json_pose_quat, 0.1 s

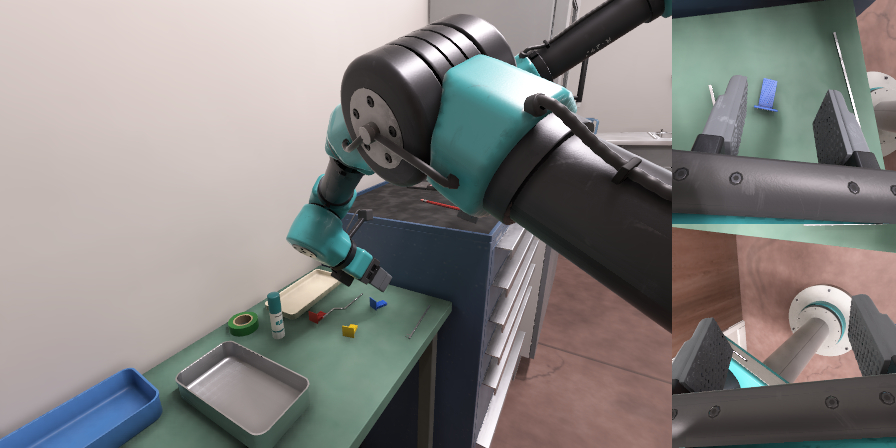R 565 -98 242, 6 55 -83, 46 -76 -46, 94. L 717 3 84, -9 -70 -71, -100 8 5, 54. Camera 243 450 430, 76 -57 -32, -62 -79 -6
{"right": {"position": [0.565, -0.098, 0.242], "rotation": [0.271, -0.933, -0.217, -0.097], "gripper": 0.094}, "left": {"position": [0.717, 0.003, 0.084], "rotation": [0.296, 0.633, -0.673, 0.243], "gripper": 0.054}}

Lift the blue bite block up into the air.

{"right": {"position": [0.565, -0.099, 0.242], "rotation": [0.272, -0.933, -0.214, -0.096]}, "left": {"position": [0.722, -0.004, 0.067], "rotation": [0.292, 0.617, -0.687, 0.247]}}
